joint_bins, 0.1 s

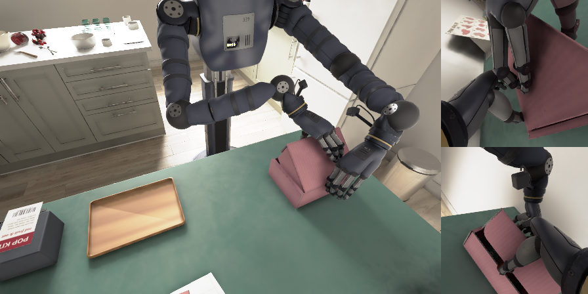R joints 51 14 -63 101 17 -69 44, 566 74 967, 25 13 -96, 85 44 28, 96, tips 16 -11 123, 20 104 125, 4 105 125, -12 104 122, -28 102 104. L joints 65 17 -55 52 83 -69 -65, 674 83 925, 14 1 -99, -11 99 0, 73, tips 15 -3 124, 22 -91 126, 4 -91 125, -13 -91 122, -28 -93 108. Torso joints 734. Base. Camera 877 -373 1419, -67 26 -70, 37 93 0

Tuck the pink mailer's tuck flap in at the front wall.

128 128 128 128 128 128 128 225 128 128 128 128 128 128 128 128 128 128 128 128 128 128 128 128 128 128 128 128 128 128 196 128 128 128 128 128 128 128 128 128 128 128 128 128 128 128 128 128 128 128
